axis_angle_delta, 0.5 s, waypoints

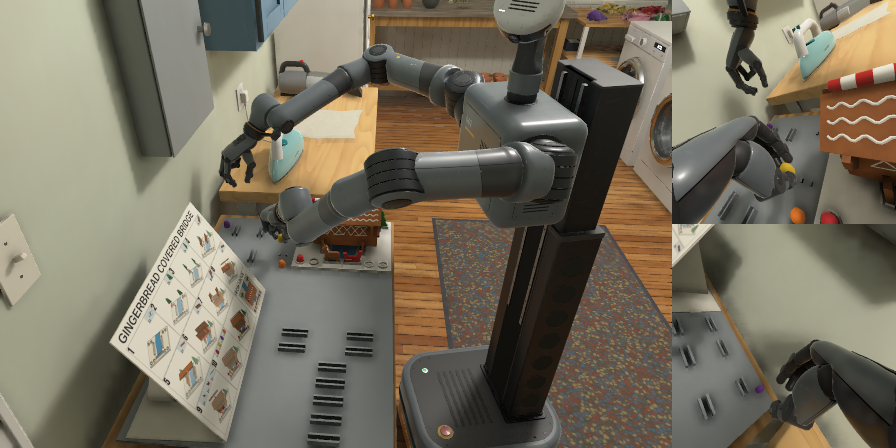R 713 -320 937, 0 0 -100, 97 26 0, 24, tips 17 27 124, 25 67 124, 6 67 125, -13 40 66. L 602 -129 863, -1 -17 -99, -56 82 -13, 11, tips 17 -33 123, 25 -61 124, 6 -60 124, -13 -42 59. Base. Camera 578 964 1638, -9 -82 -56, -99 12 -1

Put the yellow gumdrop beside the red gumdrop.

right position: 0.1 -0.1 0.1; gripper: 2.4; thumb: 0.0 0.0 0.0; index: 0.0 0.0 0.0; middle: 0.0 0.0 0.0; ring: 0.0 0.1 -0.1
left position: -7.8 6.5 0.2; rotation: -0.08 0.03 -1.00 16.0; gripper: 0.0; thumb: 0.1 -0.7 -0.2; index: 0.0 0.4 -0.1; middle: 0.0 0.4 -0.1; ring: 0.0 -0.1 -0.2
base: 0.0 0.0 -0.1
